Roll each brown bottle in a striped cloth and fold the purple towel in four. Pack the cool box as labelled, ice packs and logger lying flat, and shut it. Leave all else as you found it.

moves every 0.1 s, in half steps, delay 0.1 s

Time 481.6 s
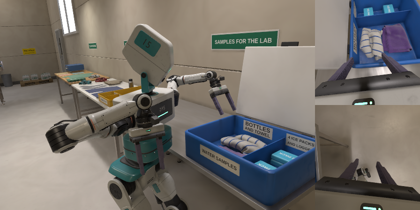C517 R491625439508598481407500462070e419578422 L608625599532583453417500444110e526585667

L490508589495496497500
L502512587494496495500
L518518585494496495500
L532522582494494494500e496526501
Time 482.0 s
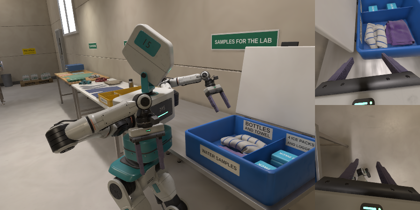C517 R491625439508598481407500462070e419578422 L607627618536579450419500441110e511588667

L544526576492494494500e518528503
L553530570492494494500e531526505
L562534560494494494500
L570536550493494492500
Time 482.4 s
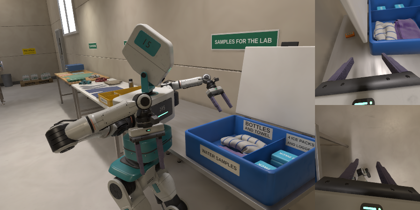C517 R491625439508598481407500462070e419578422 L617633634541574447421499438110e514594668

L578536535493496492500
L582538523493496492500
L587540511493494492500
L590540500491494492500
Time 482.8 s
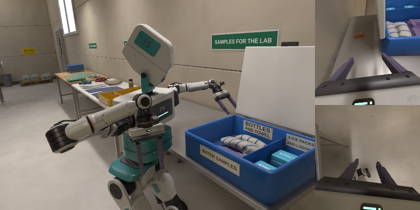C517 R491625439508598481407500462070e419578422 L634642641547568443423500436110e527598667

L588538488492496494500
L585538476494496494500
L580536461496496493500
L575534450496494493500
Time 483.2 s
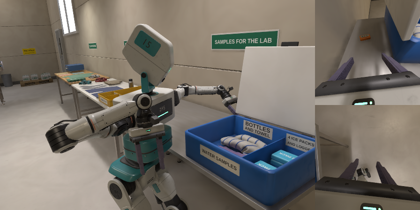C517 R491625439508598481407500462070e419578422 L653650638551562440425499434110e543601663

L571532438494494494500
L567530431494496494500
L566528428496496495500
L562530429496496495500
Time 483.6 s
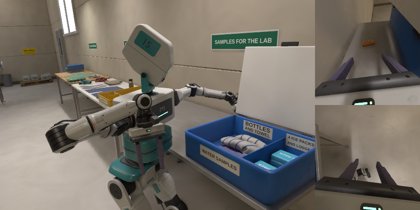C517 R491625439508598481407500462070e419578422 L668657624556557439426500432110e557599657

L551526440496496495500
L537520457497496497500
L523512472
L513508481
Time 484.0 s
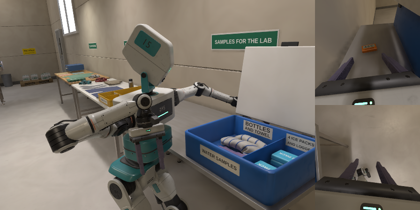C517 R491625439508598481407500462070e419578422 L678662612559554439428500430110e569596649

hold
hold
hold
hold
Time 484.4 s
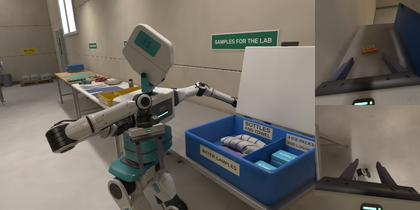C517 R491625439508598481407500462070e419578422 L679663611559554440428500430110e571596647

L509504489498498499500
L518510478
L525516465499498498500e525508473
L530520455499498496500e528516468
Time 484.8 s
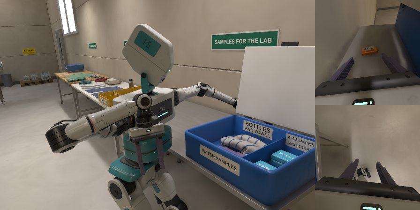C517 R491625439508598481407500462070e419578422 L682664608560552440429500430110e573596645

L532520455497498497500
L529520460
L529518464499498498500
L525518467
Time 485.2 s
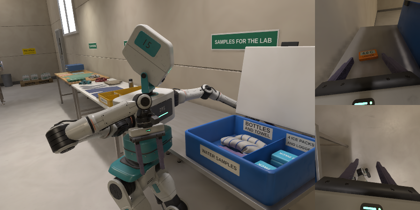C517 R491625439508598481407500462070e419578422 L688669598561551439430500429110e580599637

L520514475
L514510485
L508504493
L505502494
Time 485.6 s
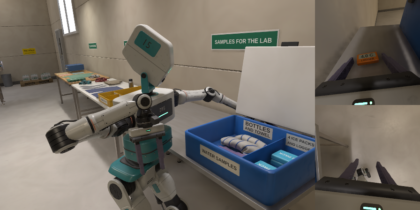C517 R491625439508598481407500462070e419578422 L692671593562550440430500429110e584602631

hold
hold
hold
L500500500500500500494
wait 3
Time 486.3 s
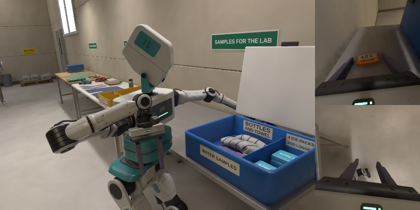C517 R491625439508598481407500462070e419578422 L693671593562550440430500428110e584603630

hold
L500500500500500500494
hold
L500500500500500500494
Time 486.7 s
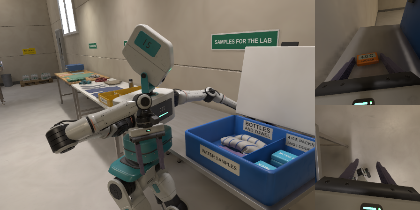C517 R491625439508598481407500462070e419578422 L693671593562550440430500428098e584603630

hold
L500500500500500500494
hold
L500500500500500500494
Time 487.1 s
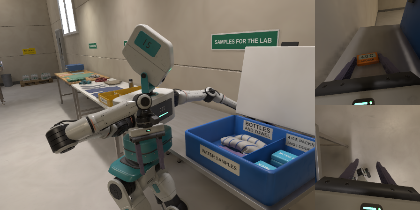C517 R491625439508598481407500462070e419578422 L693671593562550440430500428086e584603630

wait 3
L500500500500500500494
hold
hold
L494494508
L484486517
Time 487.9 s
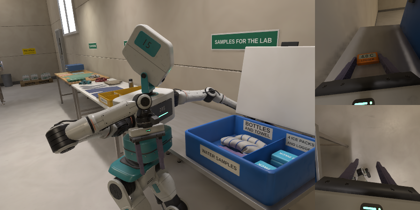C517 R491625439508598481407500462070e419578422 L693671593562550440430500428085e584603630

L474476531
L465470542501502502500
L460470552
L453472558501502502500
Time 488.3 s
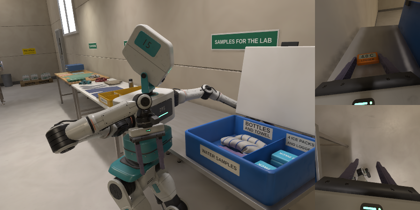C517 R491625439508598481407500462070e419578422 L688667599562551440430500428085e579599638

L448472562503504503500
L447472566503504503500
L445474567503504503500
L441478568504504505500
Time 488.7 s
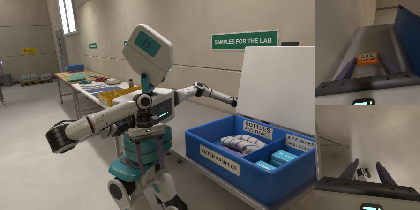C517 R491625439508598481407500462070e419578422 L677661613560553440429501430085e567597651

L440478569504506505500e448496535
L439478567504506505500e448494528
L438480563506504505500
L434480558506504505500
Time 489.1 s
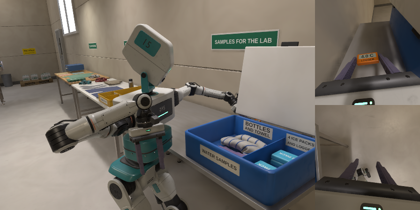C517 R491625439508598481407500462070e419578422 L664656628556557440426500432085e555597659

L427480550506506506500
L423480542506504506500
L418480533506504506500
L418480527506504506500
